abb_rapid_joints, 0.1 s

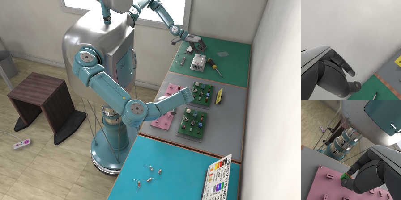R joints 72 24 -85 82 109 -91 -104, 375 -92 64, -6 2 -100, -93 35 6, 0, tips 15 37 124, 16 59 125, 7 44 63. L joints 62 93 -91 116 -57 -23 139, 482 410 161, 59 -11 -80, -79 14 -60, 7, tips 15 -31 124, 15 -63 125, 6 -44 74. Torso joints 331. Base. Camera 594 -904 1020, -23 66 -72, 94 33 0
T_ROB_R: MoveAbsJ [72.4,24.2,-85.1,81.9,108.7,-91.2,-103.5], vmax, fine, tool0;
T_ROB_R: g_MoveTo 0.0;
T_ROB_R: Set_thumb [15.5,37.1,124.3];
T_ROB_R: Set_index [15.8,58.8,125.2];
T_ROB_R: Set_middle [6.6,44.1,63.3];
T_ROB_L: MoveAbsJ [62.4,93.2,-91.3,116.3,-56.8,-22.5,138.6], vmax, fine, tool0;
T_ROB_L: g_MoveTo 7.3;
T_ROB_L: Set_thumb [14.7,-30.9,123.8];
T_ROB_L: Set_index [15.3,-62.6,125.1];
T_ROB_L: Set_middle [6.4,-43.8,74.0];
Set_torso [331.4];
Set_base [0.0,0.0,0.0];

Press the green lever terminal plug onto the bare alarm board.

T_ROB_R: MoveAbsJ [70.3,26.6,-81.0,80.3,109.2,-82.1,-91.0], vmax, fine, tool0;
T_ROB_R: Set_thumb [17.1,50.1,120.1];
T_ROB_R: Set_index [17.7,47.0,121.2];
T_ROB_R: Set_middle [6.5,44.1,63.9];
T_ROB_L: MoveAbsJ [62.4,93.3,-91.3,116.3,-56.8,-22.5,138.7], vmax, fine, tool0;
T_ROB_L: g_MoveTo 7.5;
T_ROB_L: Set_thumb [15.0,-31.7,124.0];
T_ROB_L: Set_index [14.9,-62.8,124.9];
T_ROB_L: Set_middle [6.1,-44.0,74.4];
Set_base [0.1,0.1,0.0];
